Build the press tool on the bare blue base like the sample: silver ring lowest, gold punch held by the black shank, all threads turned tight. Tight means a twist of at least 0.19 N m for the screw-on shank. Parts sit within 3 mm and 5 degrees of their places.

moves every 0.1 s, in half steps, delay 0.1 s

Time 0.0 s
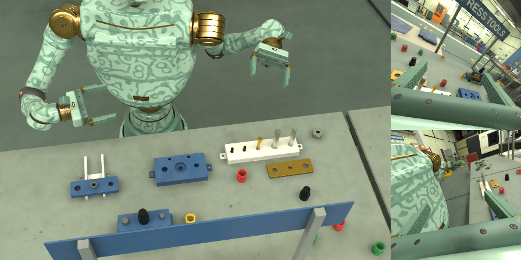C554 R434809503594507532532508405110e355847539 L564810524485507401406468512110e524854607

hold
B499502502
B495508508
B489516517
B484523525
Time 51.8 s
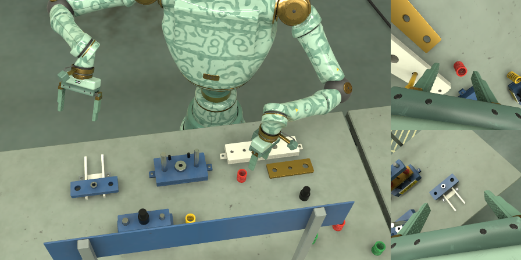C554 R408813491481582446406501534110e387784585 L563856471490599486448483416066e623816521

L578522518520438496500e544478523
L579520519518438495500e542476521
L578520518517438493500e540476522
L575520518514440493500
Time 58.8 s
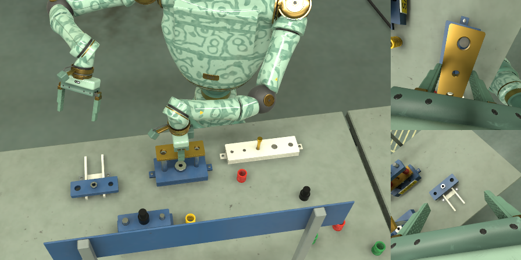C554 R408813491481582446406501534110e387784585 L491847475502600499484501599056e554807503

L500508503
hold
hold
hold
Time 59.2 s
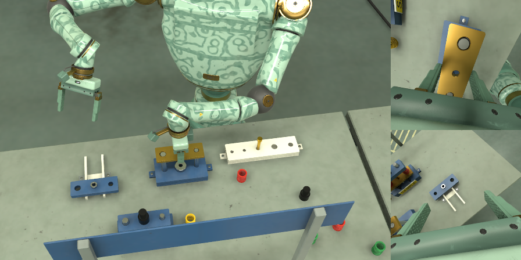C554 R408813491481582446406501534110e387784585 L491848475502600499484501599056e554808503

L500514500
L500532500
L500542503
L500544503
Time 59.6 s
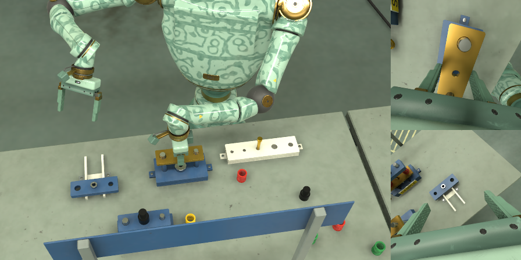C554 R408813491481582446406501534110e387784585 L491855475502600499485501599056e554810505

L500546503
L500544503
L500536503
L500526503
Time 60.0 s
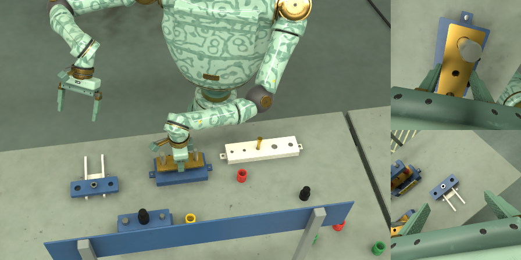C554 R408813491481582446406501534110e387784585 L491866475502600499485501599056e554813508

L500510503
hold
hold
L500502503500500500513
hold
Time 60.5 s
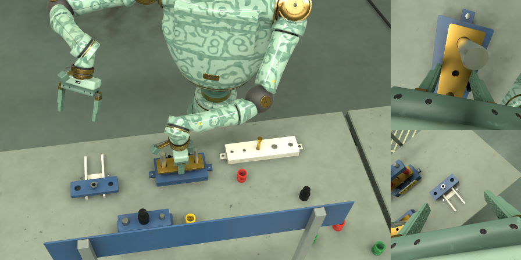C554 R408813491481582446406501534110e387784585 L491867475502600499485501599056e554814508

hold
L500500500
L500486500
L500460500e497496497
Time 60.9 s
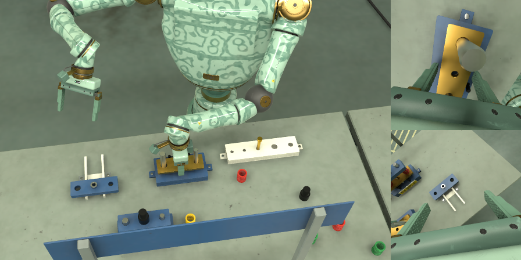C554 R408813491481582446406501534110e387784585 L491867475502600499484501599069e554814508

L502442501
L502434501
L513432498499494504500
L530432497498486511500
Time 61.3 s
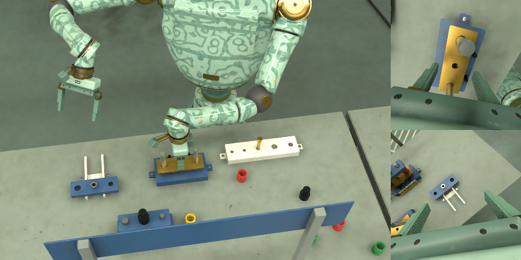C554 R408813492481582446406501534110e387784585 L491854475501600499484501599069e555811505

L555440495497478519496
L580456493496472523500
L594472493494470524496e614534504
L599486491493472523500e613538522
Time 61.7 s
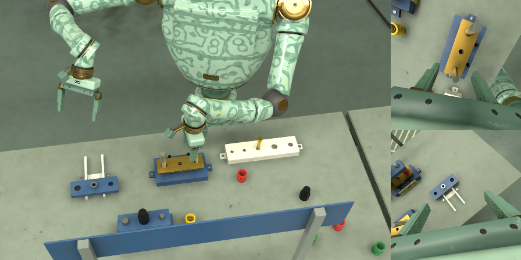C554 R408813491481582446406501534110e387784585 L504843474487599493467502594061e575816504

L600498489491472522495e612538540
L600508489491472522500e608538555
L599520491490470520500e604540570
L597530490487470521500e597538583
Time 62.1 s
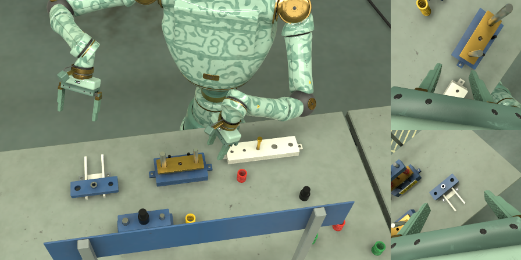C554 R408813491481582445406501534110e387784585 L525842473473594482448501586056e599825515

L587544489486472519500e586534597
L576560489486472519500e571528607
L558568492485474517500e550522600
L532564494487478512500e527520582
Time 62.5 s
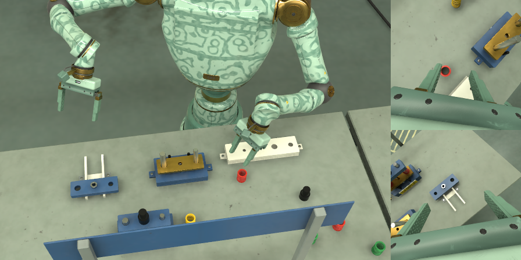C554 R408812491481582445406501534110e387784585 L543853471464587466432501573056e614831537

L514548496491486508500e508514555
L504522498495494503500e502508525
L500506500e499502507
hold
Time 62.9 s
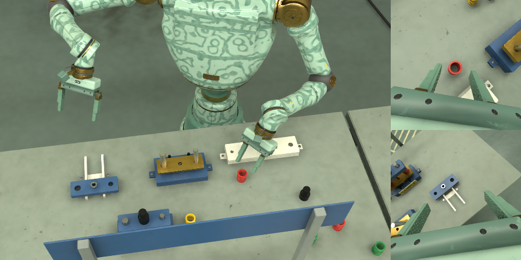C554 R408813491481582446406501534110e387784585 L546861470463583457426502567056e615833544

hold
L489514491
L479528482
L482534481
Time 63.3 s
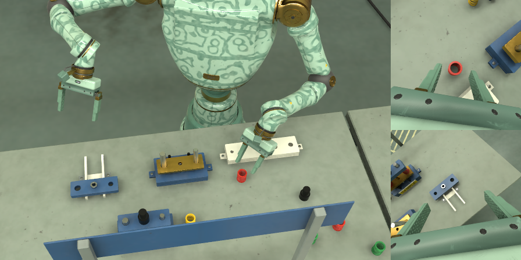C554 R408813492481582446406501534110e387784585 L544863469464583457426502567056e613833543

L491534489
L497534497
L500532500
L502520501
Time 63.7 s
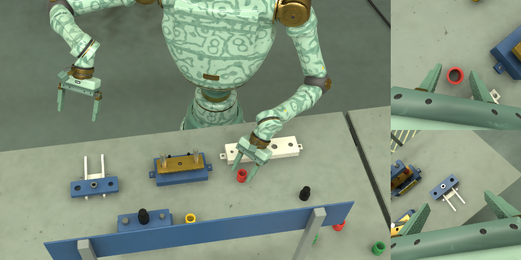C554 R408813492481582446406501534110e387784585 L542871467464583457426502567056e611834543

L500506503502498501500
hold
L500498500500500500460
L500498500500500500460
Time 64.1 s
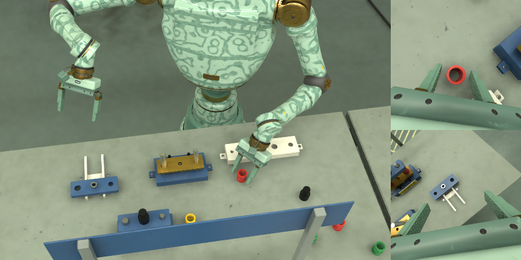C554 R408813491481582446406501534110e387784585 L543873467464583457426502567056e611834543

L500498500500500500460
L500498500500500500490
L500498500500500500490
L500500500500500500490
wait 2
